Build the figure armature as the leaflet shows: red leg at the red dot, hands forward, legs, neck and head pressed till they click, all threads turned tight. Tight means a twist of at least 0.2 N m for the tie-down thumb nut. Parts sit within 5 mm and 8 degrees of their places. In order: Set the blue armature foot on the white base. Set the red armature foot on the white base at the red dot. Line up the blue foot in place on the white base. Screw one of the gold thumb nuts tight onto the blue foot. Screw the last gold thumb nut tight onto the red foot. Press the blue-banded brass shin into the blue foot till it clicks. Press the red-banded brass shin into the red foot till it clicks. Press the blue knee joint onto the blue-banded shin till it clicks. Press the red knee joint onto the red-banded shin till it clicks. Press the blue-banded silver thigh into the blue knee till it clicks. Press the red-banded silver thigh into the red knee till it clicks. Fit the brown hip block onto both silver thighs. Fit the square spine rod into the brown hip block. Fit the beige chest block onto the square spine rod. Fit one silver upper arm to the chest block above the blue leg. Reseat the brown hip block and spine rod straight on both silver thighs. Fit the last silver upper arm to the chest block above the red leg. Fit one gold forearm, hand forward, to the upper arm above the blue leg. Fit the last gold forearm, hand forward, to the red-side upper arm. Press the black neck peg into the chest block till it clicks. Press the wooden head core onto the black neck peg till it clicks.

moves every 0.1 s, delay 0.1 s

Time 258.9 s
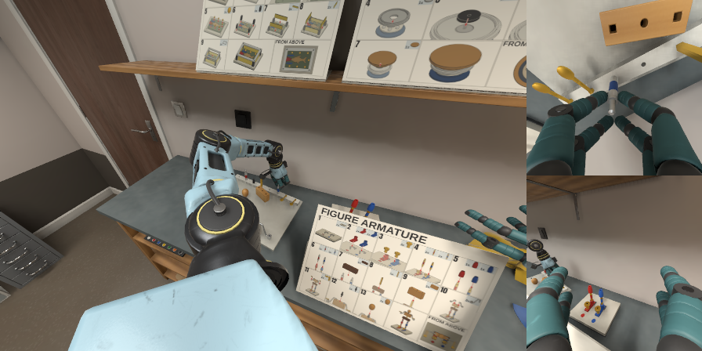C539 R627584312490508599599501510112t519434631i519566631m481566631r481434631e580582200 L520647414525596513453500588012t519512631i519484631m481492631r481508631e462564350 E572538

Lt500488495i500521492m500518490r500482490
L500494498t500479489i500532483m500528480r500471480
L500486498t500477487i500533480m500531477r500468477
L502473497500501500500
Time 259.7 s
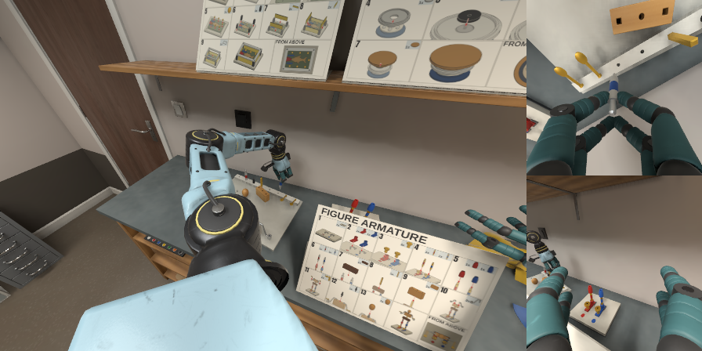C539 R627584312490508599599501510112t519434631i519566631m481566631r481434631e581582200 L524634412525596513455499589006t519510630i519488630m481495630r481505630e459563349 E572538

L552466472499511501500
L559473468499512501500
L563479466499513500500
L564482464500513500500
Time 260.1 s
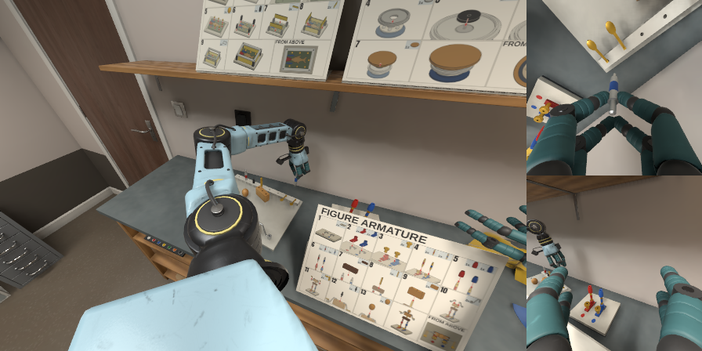C539 R627584312490508599599501510112t519434631i519566631m481566631r481434631e580582201 L541623403525596509467500594006t519510630i519488630m481495630r481505630e465562351 E572538

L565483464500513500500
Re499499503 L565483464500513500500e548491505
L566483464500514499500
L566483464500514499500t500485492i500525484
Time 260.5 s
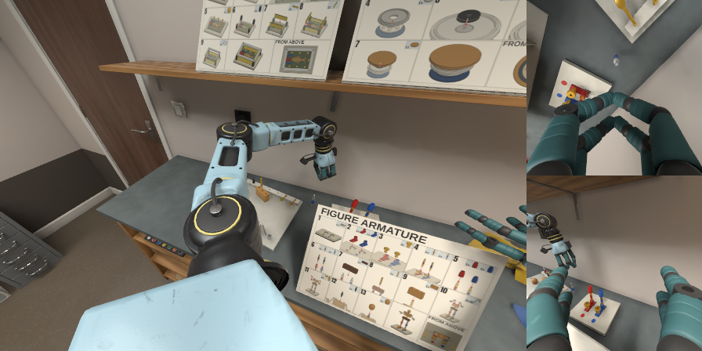C539 R627584312490508599599501510112t519434631i519566631m481566631r481434631e580582200 L564617391525597505482500598000t519504627i519494628m481495630r481505630e479560354 E572538

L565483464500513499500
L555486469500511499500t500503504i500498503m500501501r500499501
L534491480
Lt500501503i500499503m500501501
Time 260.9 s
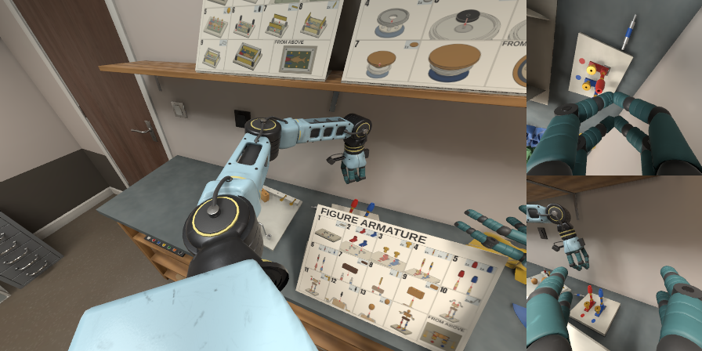C539 R626584312490508599599501510112t519434631i519566631m481566631r481434631e580582201 L585612380526597501497500600000t519505629i519493629m481494630r481506631e496557353 E572538

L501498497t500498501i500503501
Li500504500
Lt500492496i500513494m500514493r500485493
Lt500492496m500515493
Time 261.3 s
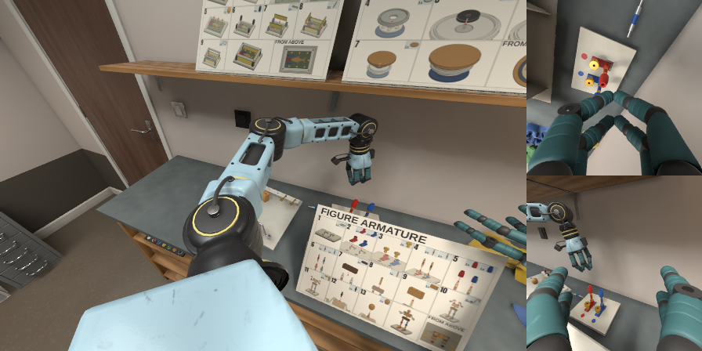C539 R626584312490508599599500510112t519434631i519566631m481566631r481434631e580582200 L587612379527596501498500600000t519506632i519492632m481493632r481507632e500557352 E572538

Lt500497498i500505497m500507497r500493497
Lt500497499
Lt500503501i500499500m500501500r500499499
Lt500516504i500482505m500482505r500518504
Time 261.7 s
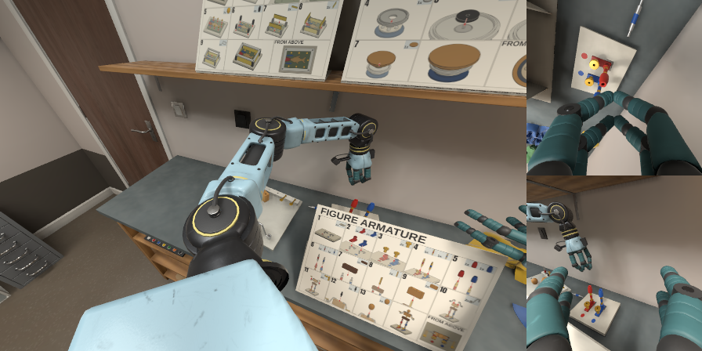C539 R626584312490508599599501510112t519434631i519566631m481566631r481434631e580582201 L587612379527596501498500600000t519505631i519493631m481494631r481506632e499557353 E572538

Lt500535506i500467506m500463506r500536505
Lt500550502i500449502m500450502r500551502
Lt500539499i500455497m500452496r500540499
Lt500527496i500467494m500468494r500533494
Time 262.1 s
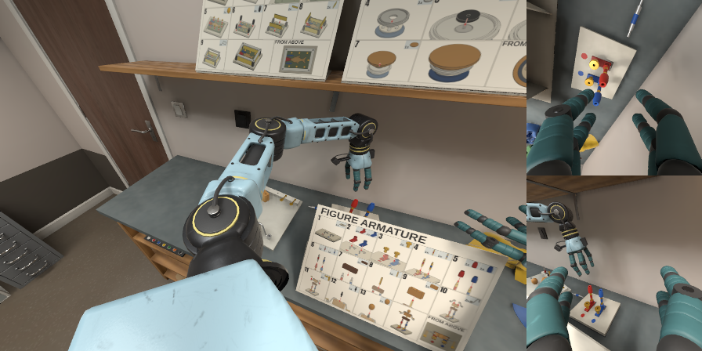C539 R626584312490508599599501510112t519434631i519566631m481566631r481434631e580582200 L587612379527596501498500600071t519545637i519458637m481458637r481542637e499557353 E572538

R498499498 Lt500515495i500484494m500483494r500518494
Li500493497m500493497
Lt500503498i500500499m500500499r500502498
L496499500500502501500t500490499i500511499m500511499r500489499
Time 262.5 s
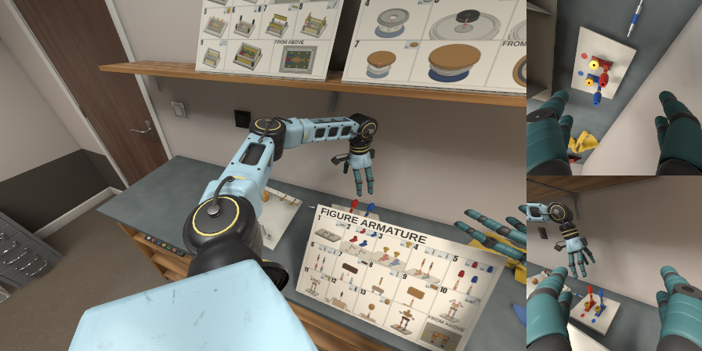C539 R626584312490508599599501510112t519434631i519566631m481566631r481434631e580582200 L587612379527596501498500600112t519565631i519435631m481435631r481565631e499557353 E572538

L491500502501504503500t500488500i500512500
L482508507502507506500t500489500i500511500m500510500r500489500
L473519512503511509500t500489500i500511500m500511500r500489500
L465531517503515511500t500489497i500511498m500512498r500488498
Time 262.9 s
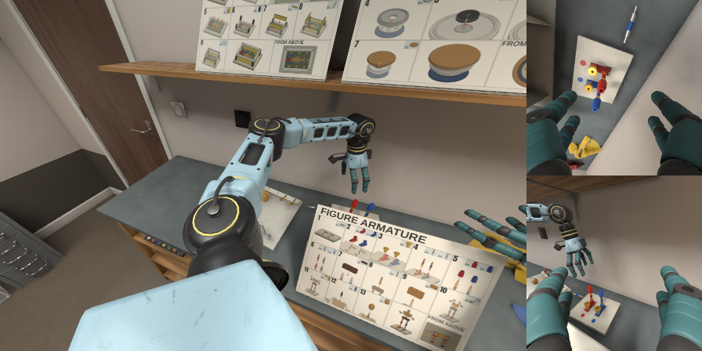C539 R626584312490508599599501510112t519434631i519566631m481566631r481434631e580582201 L583613381523597501503499600090t519553631i519446631m481446631r481554631e499557353 E572538

L458539520503518514500t500489494i500511495m500511496r500488495
L459546520502518514500t500487486i500512488m500511489r500488488
L464550517501516512500t500485484i500517483m500516483r500484483
L473553512501512509500t500491494i500510496m500510495r500491496
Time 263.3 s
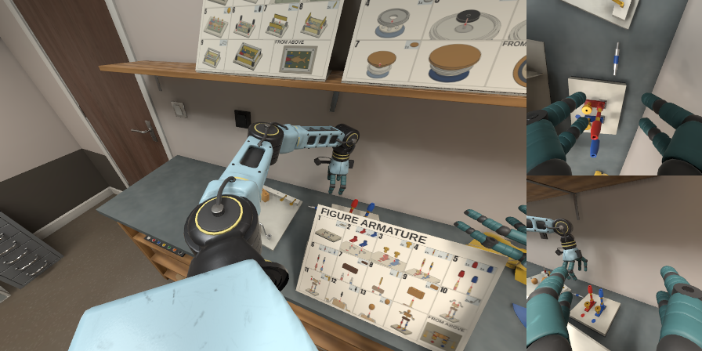C539 R626584312490508599599501510112t519434631i519566631m481566631r481434631e580582200 L570628388508600500524498597061t519537623i519460625m481460626r481539625e498560353 E572538

L482554507501508506500t500503500i500499498m500499498r500501498
L488553503501505504500t500497496i500504494m500504494r500496494
L493550501i500502494m500502494r500498494
L496542500i500504494m500505494r500495494
